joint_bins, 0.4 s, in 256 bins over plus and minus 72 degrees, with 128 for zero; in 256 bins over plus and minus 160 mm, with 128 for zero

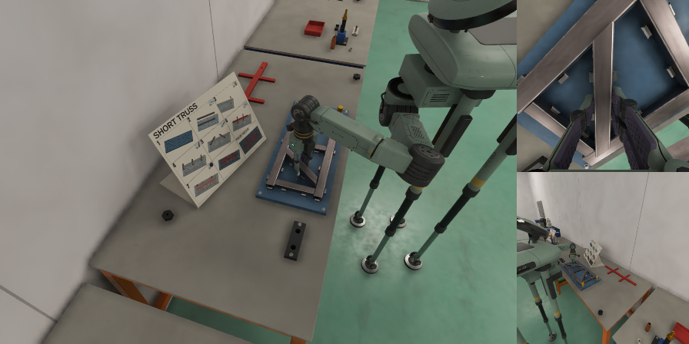R joints -83 103 77 122 71 96 20, 586 135 51, -4 2 -100, -87 -49 3, 25. Torso joints 574. Base. Camera 763 917 919, -2 -65 -76, -100 3 0

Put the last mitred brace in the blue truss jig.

125 125 129 132 132 124 128 31 128 128 128 128
